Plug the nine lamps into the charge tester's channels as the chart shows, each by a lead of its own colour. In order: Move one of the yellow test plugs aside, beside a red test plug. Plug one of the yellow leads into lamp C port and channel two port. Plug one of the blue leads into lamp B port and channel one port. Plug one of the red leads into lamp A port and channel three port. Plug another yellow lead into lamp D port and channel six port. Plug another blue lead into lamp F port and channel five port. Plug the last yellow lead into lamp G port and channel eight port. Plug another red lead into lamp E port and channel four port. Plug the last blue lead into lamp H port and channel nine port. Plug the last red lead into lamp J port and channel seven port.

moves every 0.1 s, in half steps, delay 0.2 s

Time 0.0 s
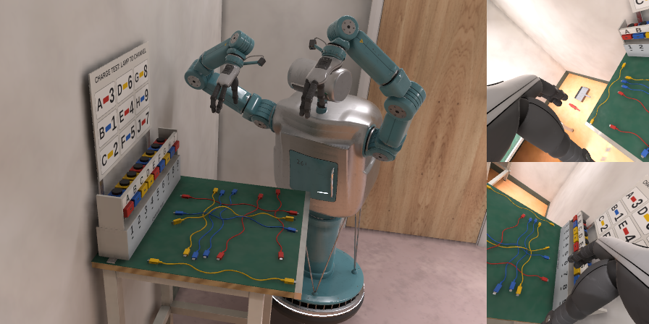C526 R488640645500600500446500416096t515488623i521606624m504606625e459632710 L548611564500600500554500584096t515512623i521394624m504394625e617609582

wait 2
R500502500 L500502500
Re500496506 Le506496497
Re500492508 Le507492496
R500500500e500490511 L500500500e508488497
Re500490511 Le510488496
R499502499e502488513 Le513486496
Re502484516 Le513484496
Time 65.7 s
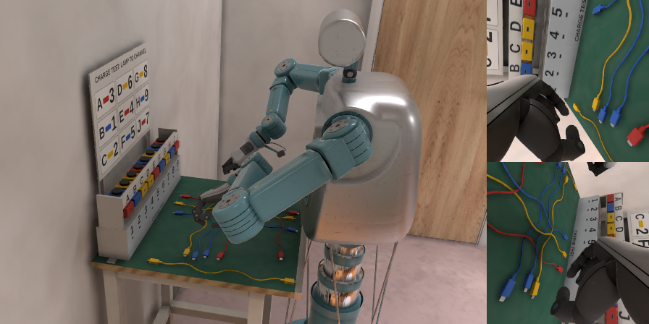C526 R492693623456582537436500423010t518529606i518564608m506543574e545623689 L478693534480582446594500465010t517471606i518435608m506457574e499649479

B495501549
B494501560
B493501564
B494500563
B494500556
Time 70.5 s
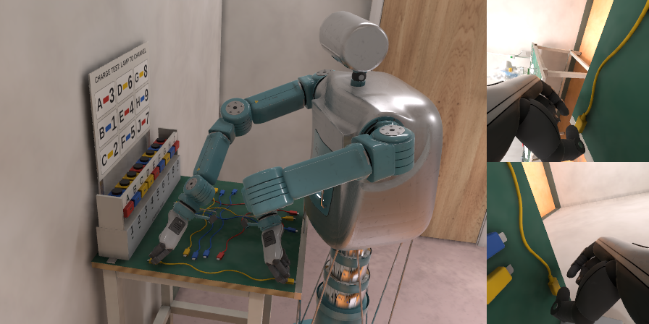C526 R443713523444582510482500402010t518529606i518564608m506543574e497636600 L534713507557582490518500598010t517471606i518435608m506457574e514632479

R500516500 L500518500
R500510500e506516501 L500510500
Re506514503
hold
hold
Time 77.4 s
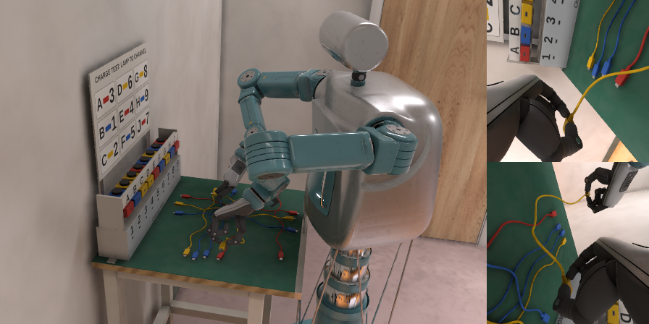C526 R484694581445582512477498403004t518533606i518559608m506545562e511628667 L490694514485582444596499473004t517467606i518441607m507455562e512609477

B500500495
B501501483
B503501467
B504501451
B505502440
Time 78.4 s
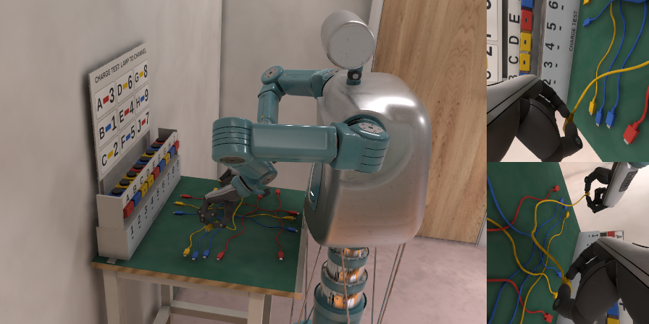C526 R490694606449582525453498412004t518533606i518559608m506545562e540628683 L478694540472582450587499450004t517467606i518441607m507455562e489609500

hold
hold
hold
hold
hold
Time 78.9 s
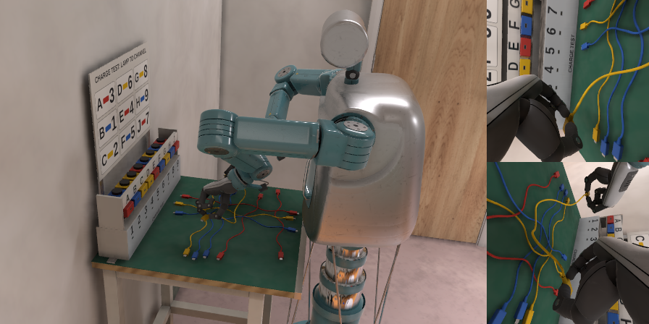C526 R492694612451582529447498415004t518533606i518559608m506545562e545628685 L477694547468582452583499444004t517467606i518441607m507455562e485609505

R498492490500496500500 L502500498500506500500
R496482478500494500500 L503500493500512500500e500506476
R496474466500490500500 L502500489500518500500e500514457
R494468458500488500500 L501500486500522500500e502518447
R489464451500486500500 L503500483500528500500e503508440
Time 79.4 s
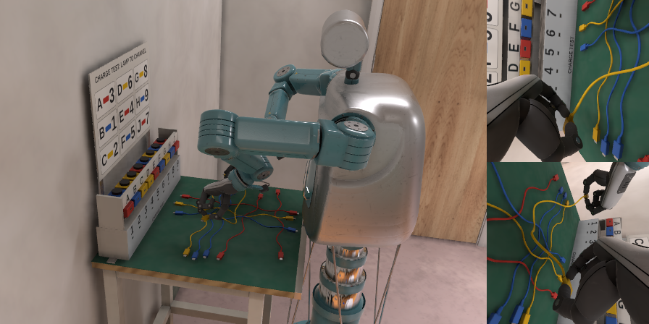C526 R492692609450582527449498414004t518533606i518559608m506545562e543626684 L477694546466582454580499439004t517467606i518441607m507455562e485610500

R481460442500484500500 L505500481500532500500e508510431
R472460434500484500500 L502500479500536500500e514510420
R463462430500484500500 L498502480500538500500e522516409
R452468429500486500500 L490502481500538500500i502507496e529516405
R445474431500488500500 L481502483500538500500t501491496i502509495e536514408
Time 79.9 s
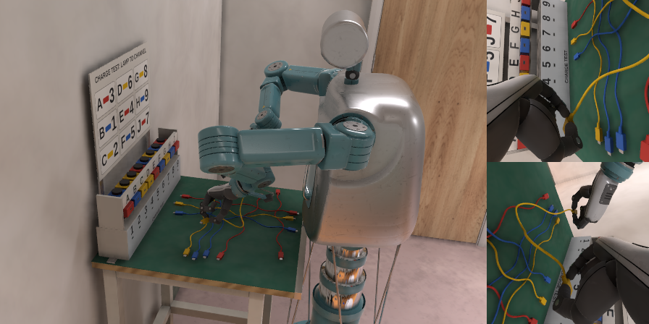C526 R487682595447582521461498408004t518533606i518559608m506545562e530620675 L477694542454582465560499420004t517467606i518441607m507455562e488614482

R437480434500490500500 L471506485502540500500t501489495i502510494e541510411
R433486435500490502500 L459508485502540500500t501488494i501512493e542508421
R431490437500492500500t500508496i502491495 L447508487500538500500t501486493i502513492e536504441
R430490438498492500500t500510495i502490494 L439508491500538500500t502484491i503515491e522490465
R428490440498492500500t501512494i503488493 L436510494502540500500e510482486
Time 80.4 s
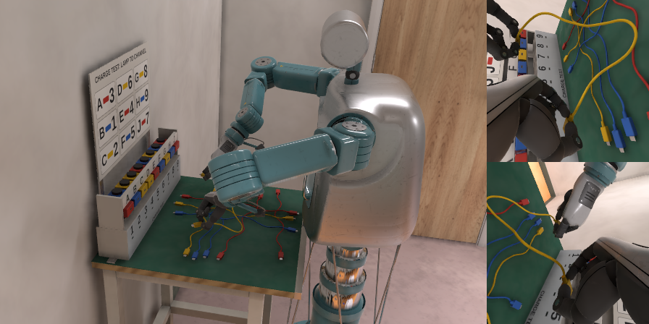C526 R471677577445582516471499404004t518533606i518559608m506545562e517614658 L470695539445582483528499404004t517467606i518441607m507455562e498616461

R428494442498492502500t501514493i503487492 L432510494502540500500t502483491i503516491e498476502
R431500448500490502500t501515492i502485491 L429512499502538500500
R437512457500488500500t501516491i498485490 L430516505500536500500
R442520470500486500500t503517490i496485490 L436522516500530500500
R448524481500486500500t504517491 L444526525500526500500
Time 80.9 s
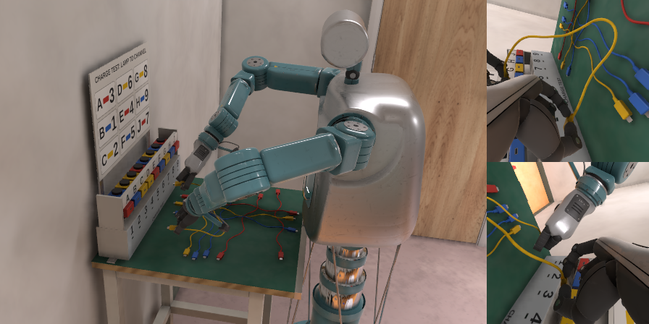C526 R453676562444582511479499402003t516534606i524558608m506545562e510611641 L452698538442581503494499400003t517466606i519441608m507455562e496612463

R454518492498490500500 L452524527500518498500
R461512497498494500500 L457516522500510500500
R470506502t503516491i503485491e497508482 L466508516500504500500t503485492i503515491
R480502502500498502500t502512493i502489493e499514494 L477504508t502489494i502511493
R490502502t502508496i502492496 L488500502t502492496i502508495
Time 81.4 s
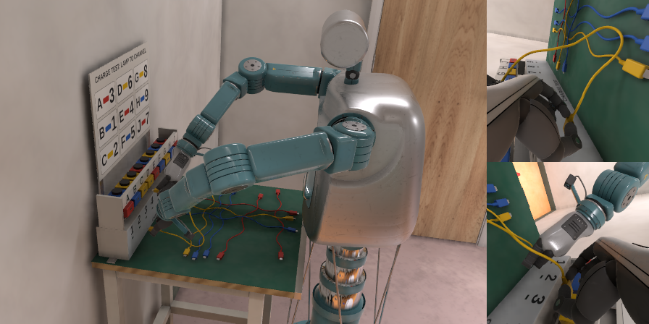C526 R441680558444582506487498401004t517533607i518559608m506545562e508610631 L438704544444582513477499403004t517466607i519441608m507455562e491616474

Ri501492495 L496500501
hold
R500500500
hold
hold
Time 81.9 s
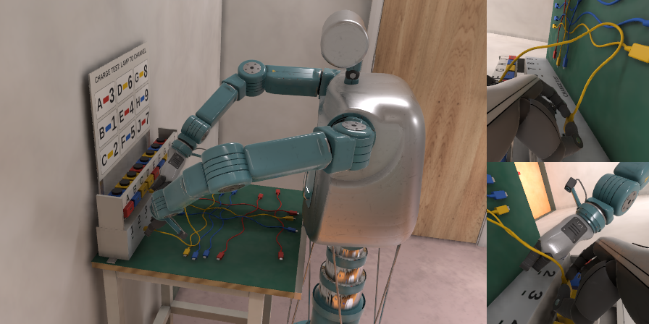C526 R439680558443582506488498401004t518533607i518559608m506545562e508612631 L436704545444582513477499403004t518467607i519441608m507455562e490616475

L500500500
hold
hold
R496498503504498499500 L498498502502500500500
R492498503506498499500 L496498503504500501500
R492498501506498499500 L494500501
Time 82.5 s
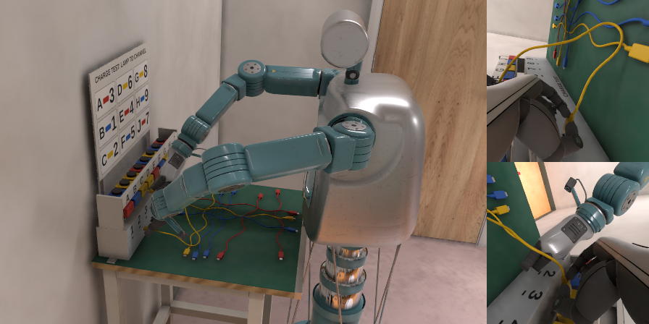C526 R439680558443582506488499401004t518533607i518558608m506545562e508611631 L436704545444582513477499403004t518467607i519441608m507455562e490617475

R492500501 L492500501502500500500
R492500501 L492498503
L494500503
R494500501 L496500501
R494500501t500509496 L494500499
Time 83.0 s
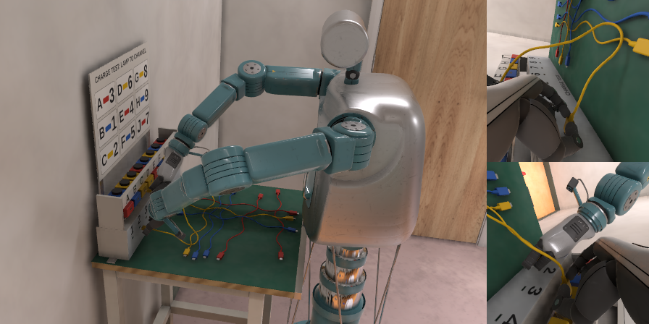C526 R437680559444582508489502401004t519533607i518559608m506545562e507612630 L434704546444581515477501403004t518467607i519441608m507455562e490618475

R494500503i502491496 L494500499
R492502503t500511495i502490495 L494500501t500491496
Rt500513493i502488493 Lt500490495i501510494
Rt500515492i502487492 Lt500488494i501511493
Rt500516491i503485491 Lt500486493i502513492
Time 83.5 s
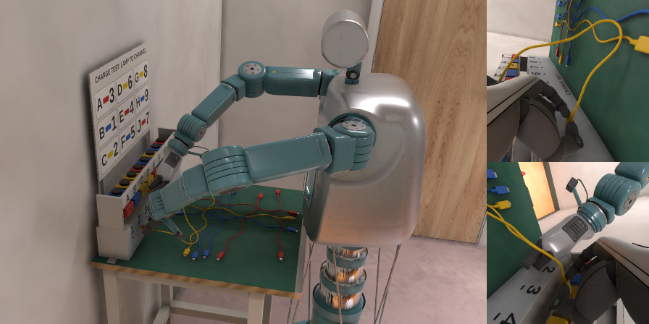C526 R436680559443582508489502401004t519533607i519559608m506545562e507613629 L434704546444581515477501403004t518467606i519441607m507455562e490618476

Rt500518490i503484490 Lt501484492i503514491
Ri501484490 Lt501483491i504516490
Li503516490
R496502501
hold
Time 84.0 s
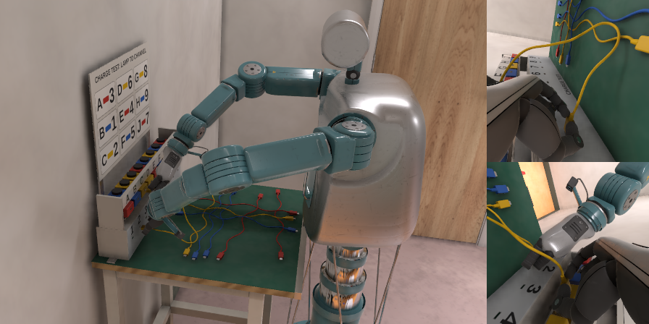C526 R436680559443582508489502401004t519533606i520559608m506545562e507612629 L434704546444581515477501403004t519467607i518441607m507455562e490618476

hold
L496502501
hold
R494502503 L494502501502498500500
R492502503498498500500 L492502501504494499500
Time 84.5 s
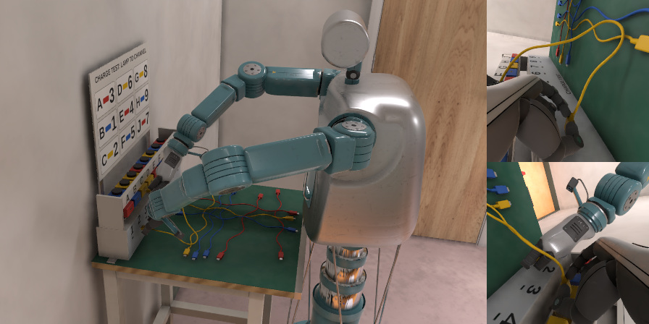C526 R436680559443582508489502401004t519533607i519559608m506545562e507612629 L434704546444581515477501403004t519467606i520441607m507455562e490618476

R491504504 L492502501504494499500
L490502502
R489502504
R487502505 L488502502
L486502503
